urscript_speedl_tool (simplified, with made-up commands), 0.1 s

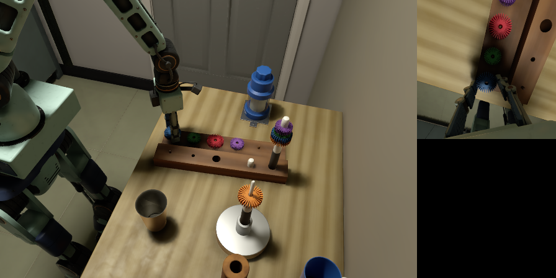R -104 764 673, 0 100 0, 34 0 -94, 52. Base. Camera 808, 1 77 64, 100 -1 0

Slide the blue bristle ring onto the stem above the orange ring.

speedl(in_tool([0.026, 0.109, -0.118, 0.00, 0.00, 0.00]), a=5)
rq_move(169)
set_base([0.000, 0.000, 0.00])
